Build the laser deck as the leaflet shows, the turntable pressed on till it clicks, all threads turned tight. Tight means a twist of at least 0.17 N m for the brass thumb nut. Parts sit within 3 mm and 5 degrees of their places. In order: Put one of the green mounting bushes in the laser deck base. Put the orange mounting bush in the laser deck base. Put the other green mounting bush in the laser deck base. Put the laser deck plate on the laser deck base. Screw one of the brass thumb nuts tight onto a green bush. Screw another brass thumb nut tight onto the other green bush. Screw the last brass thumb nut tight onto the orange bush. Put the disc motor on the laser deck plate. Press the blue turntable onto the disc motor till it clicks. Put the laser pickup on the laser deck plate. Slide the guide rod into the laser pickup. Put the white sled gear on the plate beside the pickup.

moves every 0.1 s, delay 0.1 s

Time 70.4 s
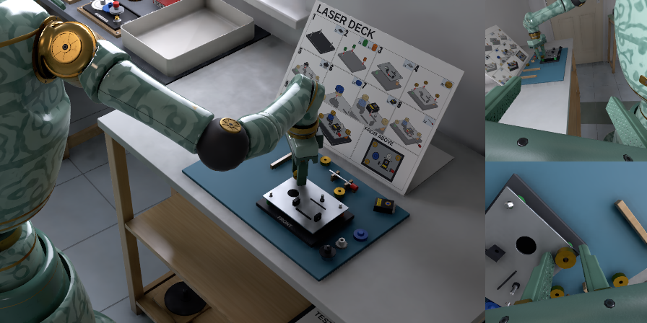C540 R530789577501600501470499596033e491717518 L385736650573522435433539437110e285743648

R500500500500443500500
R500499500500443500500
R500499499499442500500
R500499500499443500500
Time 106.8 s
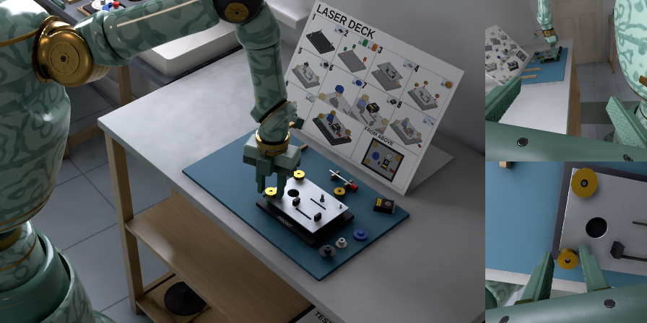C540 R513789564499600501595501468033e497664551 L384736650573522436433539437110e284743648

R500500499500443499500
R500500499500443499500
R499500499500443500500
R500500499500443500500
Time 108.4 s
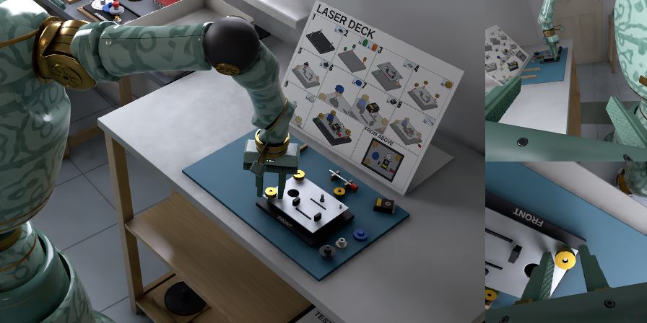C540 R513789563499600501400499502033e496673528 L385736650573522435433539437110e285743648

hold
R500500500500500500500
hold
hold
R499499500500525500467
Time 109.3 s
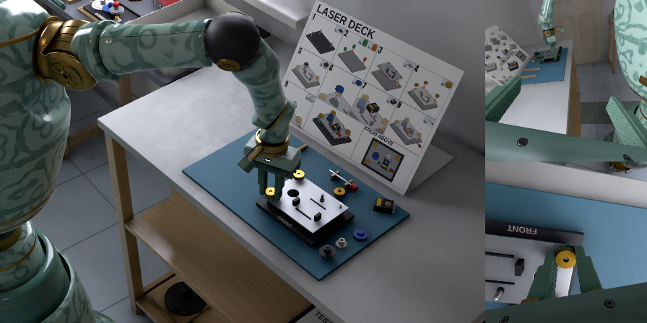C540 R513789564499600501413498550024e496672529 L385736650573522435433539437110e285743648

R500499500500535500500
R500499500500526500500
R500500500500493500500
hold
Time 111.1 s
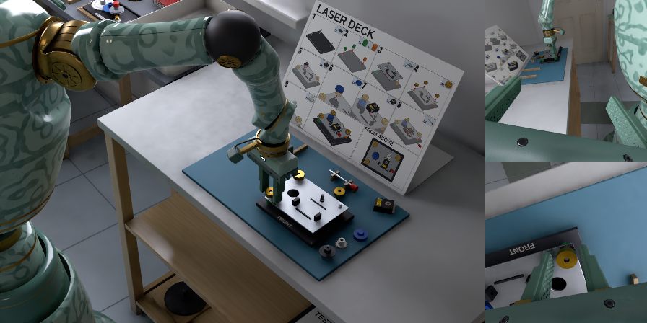C540 R513790563499600501438498578033e496672531 L385736650573522435433539437110e285743648

R501486500500496500500
R504475501500490500500
R512477502500474500500
R519487503500457500500
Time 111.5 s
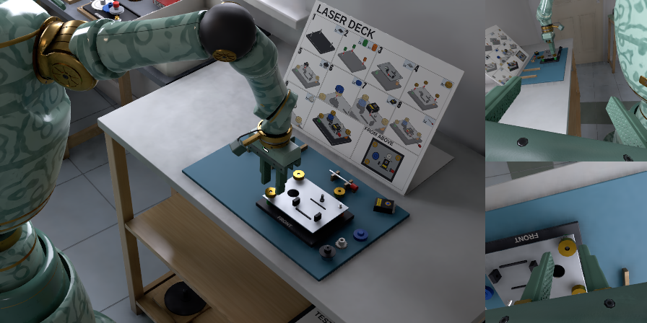C540 R515782564499600501429499570033e494668529 L385736650573522435433539437110e285743648

R523495505501450500500
R524499505500449500500
R524500504500449500500
R524499504500449499500
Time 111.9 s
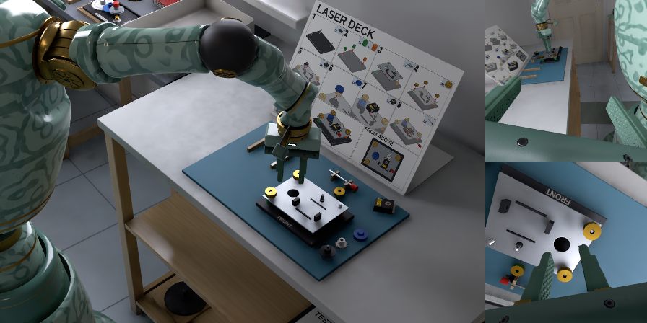C540 R525781566499600501400499503033e494672525 L385736650573522436433539437110e285743648

R524499505500448499500
R523500505500448499500
R524500505500449499500
R524500504500449499500
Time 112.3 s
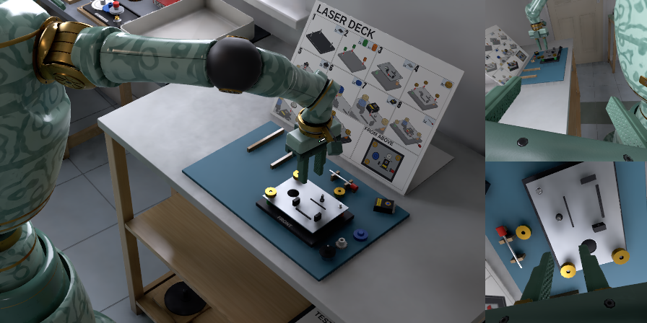C540 R537780569499600501435500424033e497683525 L385736650573522436433539437110e285743648

R523500504501449499500
R523500504501449499500
R524501505500449499500
R523504505500452499500
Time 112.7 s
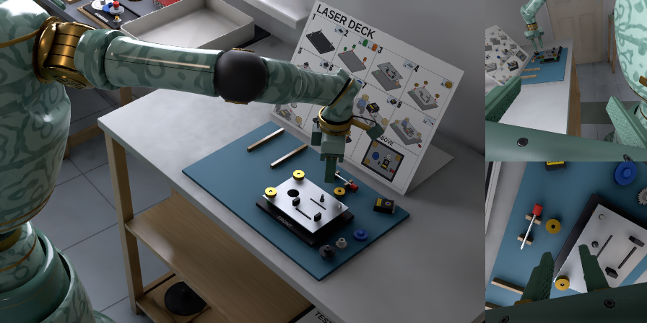C540 R547781571499600501497501400033e499688528 L385736650573522436433539437110e285743648

R515511503500467499500
R507516501500483499500
R503512500500493499500
hold
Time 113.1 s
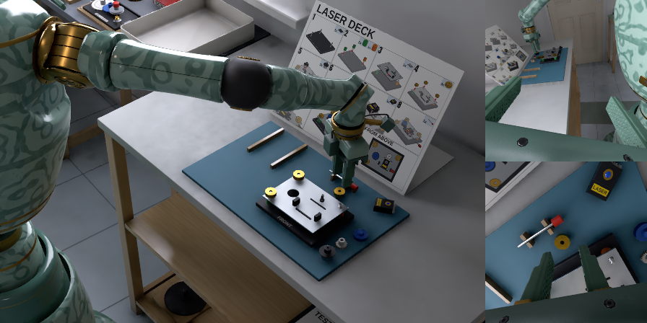C540 R552786572500600501539501408033e501696534 L385736650573522436433539437110e285743648

hold
hold
R498503502500500500500
R497508505
R498512504
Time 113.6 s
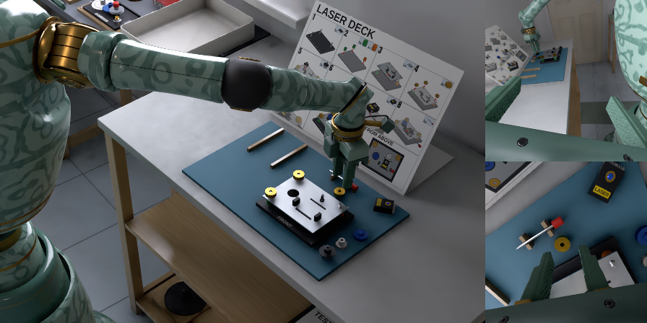C540 R552787572500600501539501408033e501697534 L385736650573522436433539437110e285743648

R499513501
R500514500
R500513499
R500511500
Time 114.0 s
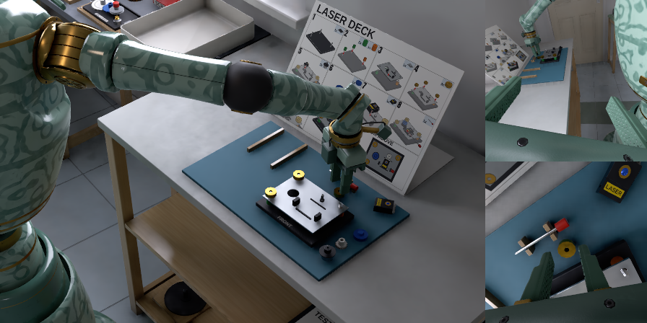C540 R552793574500600501540501408033e502700536 L385736650573522436433539437110e285743648

R500509500
R500507500
R500505500
hold
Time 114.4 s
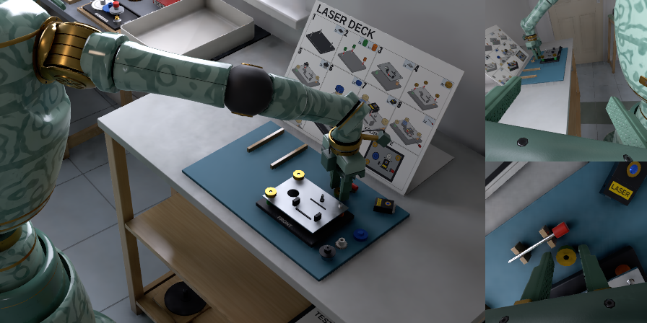C540 R552797574500600501539501408033e502703538 L385736650573522436433539437110e285743648

hold
R499499499500499500467
hold
hold
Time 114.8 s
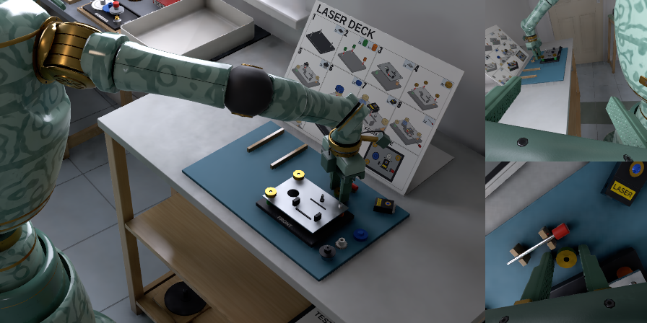C540 R552798574500600501540501408025e502703538 L385736650573522435433539437110e285743648

hold
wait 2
R500489499
R500478497
R498474485500498500500
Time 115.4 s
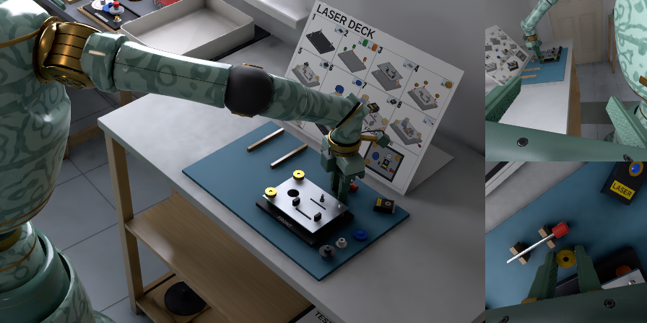C540 R552796573500600501540501408023e502702537 L385736650573522435433539437110e285743648

R496475472500495500500
R496479463500494500500
R497484461500494500500
R498492470500495500500
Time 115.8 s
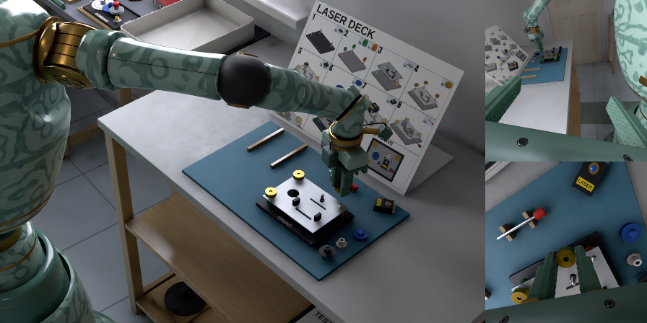C540 R551786563501600501546501411023e500691529 L385736650573522435433539437110e285743648

R498499483500497500500
R499502492
R500502497
hold
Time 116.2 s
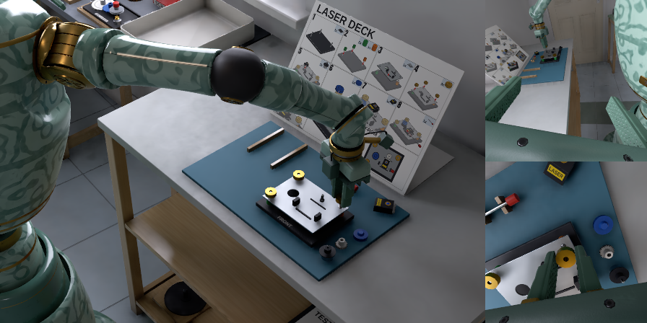C540 R550784554501600501550501413023e498686526 L385736650573522435433539437110e285743648

hold
hold
R499499503500499501500
R499499505
R500500504499500500500
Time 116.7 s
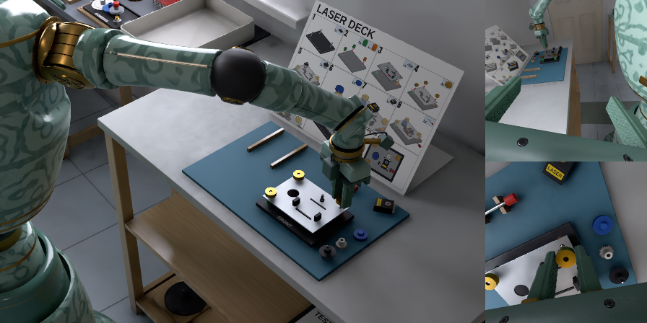C540 R550785554500600501550501414023e498687526 L385736650573522435433539437110e285743648

R500501501
hold
R500500499
hold
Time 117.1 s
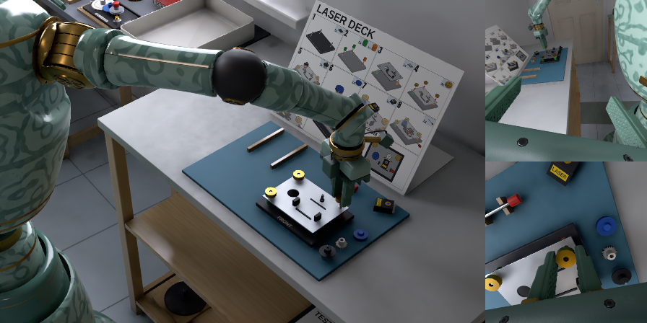C540 R550785555500600500550500414023e498688527 L385736650573522435433539437110e285743648

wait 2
R500501500
R500502500
R500504500
R500504499
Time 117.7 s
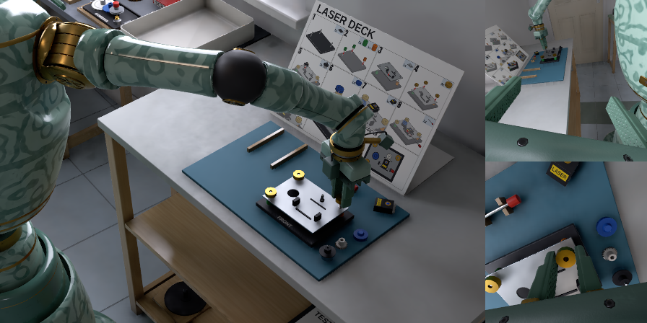C540 R550786555500600500550500414023e499688527 L385736650573522436433539437110e285743648

R499504499
R499504500
R500505500
R500504500
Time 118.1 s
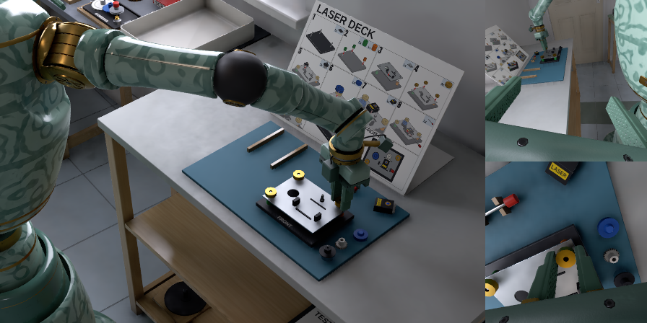C540 R550788555500600500551500414023e499689528 L385736650573522436433539437110e285743648

R500502500
R500499500
hold
hold
hold
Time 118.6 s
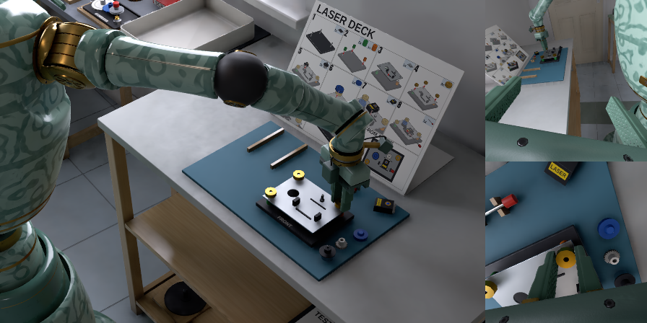C540 R550788555500600500550500414023e499690528 L385736650573522435433539437110e285743648

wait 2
R500499500500525500500
R500499500500550500500
R500499500500557500500
R500499501500558500500
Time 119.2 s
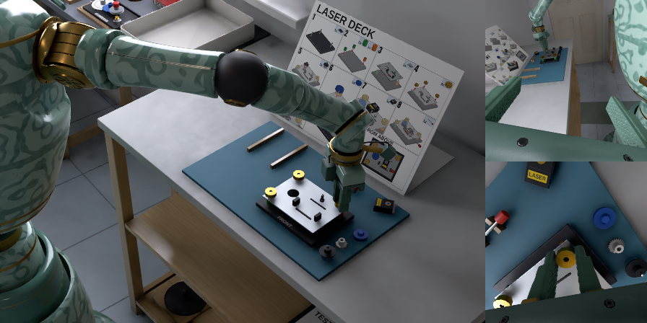C540 R550788555500600500516500401023e499689528 L385736650573522435433539437110e285743648

R500499501500558500500
R500499501500559499500
R500499501500560499500
R500499501500559500500
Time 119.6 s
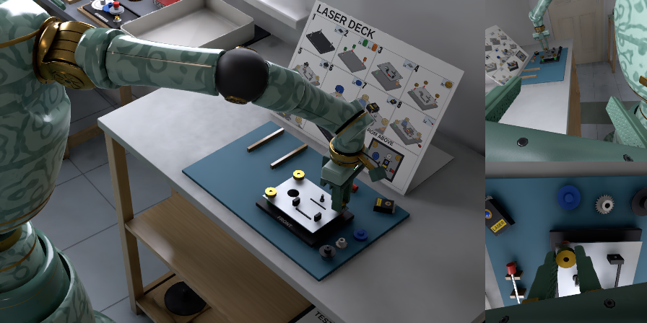C540 R550789555500600500433500425023e499688529 L385736650573522435433539437110e285743648

R501499501500559500500
R501499501500558500500
R501499501501559499500
R501499501500559499500
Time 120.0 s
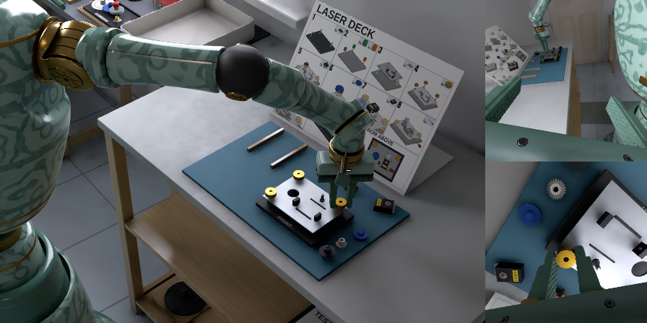C540 R550789555499600500401499517023e500687531 L385736650573522436433539437110e285743648

R501499501500559500500
R501499501500559499500
R501499501500559499500
R500499501500559499500
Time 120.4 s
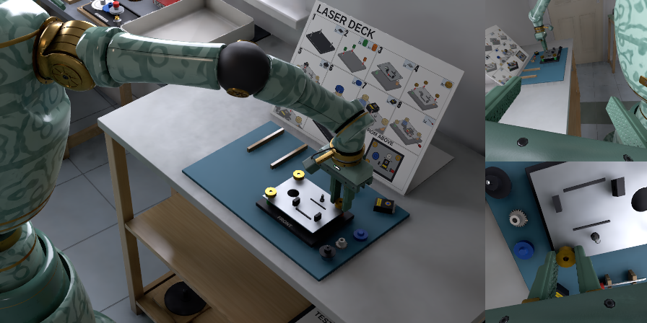C540 R550789555499600500442500581022e500687532 L385736650573522435433539437110e285743648

R500499501500559499500
R500499502500558499500
R500499502500558499500
R501499502500559499500
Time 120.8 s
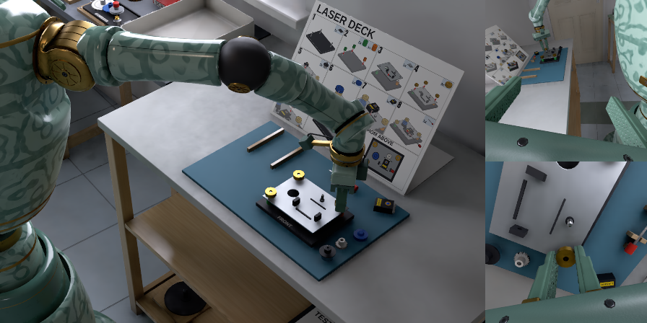C540 R550789555499600500527500596022e500686533 L385736650573522435433539437110e285743648

R501499502500559499500
R501499503501559499500
R501499503501558499500
R501499503501559499500e501499502
